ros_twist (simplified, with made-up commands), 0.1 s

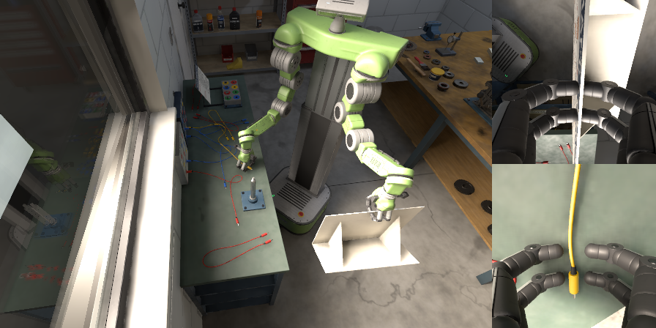R 373 -204 -3, 0 -1 -100, -100 -2 0, 22, tips 19 -19 130, 18 20 130, -18 19 130, -18 -19 130. L 366 494 240, 0 1 -100, 70 72 1, 0, tips 18 13 129, 18 -2 128, -18 -2 129, -18 13 129. Base. Camera 1126 437 1250, -48 -41 -78, -64 77 -1

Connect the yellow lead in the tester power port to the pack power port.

right_twist: {linear: {x: 0.000, y: 0.000, z: 0.000}, angular: {x: 0.00, y: 0.00, z: 0.00}}
right_gripper: {position: 0.017}
right_thumb: {thumb_x: 0.000, thumb_y: 0.022, thumb_z: -0.002}
right_index: {index_x: 0.000, index_y: -0.025, index_z: -0.001}
right_middle: {middle_x: 0.000, middle_y: -0.020, middle_z: -0.002}
right_ring: {ring_x: 0.000, ring_y: 0.022, ring_z: -0.002}
left_twist: {linear: {x: 0.000, y: 0.000, z: 0.000}, angular: {x: 0.00, y: 0.00, z: 0.00}}
left_gripper: {position: 0.000}
left_thumb: {thumb_x: 0.000, thumb_y: 0.000, thumb_z: 0.000}
left_index: {index_x: 0.000, index_y: 0.000, index_z: 0.000}
left_middle: {middle_x: 0.000, middle_y: 0.000, middle_z: 0.000}
left_ring: {ring_x: 0.000, ring_y: 0.000, ring_z: 0.000}
cmd_vel: {linear: {x: 0.000, y: 0.000}, angular: {z: 0.00}}
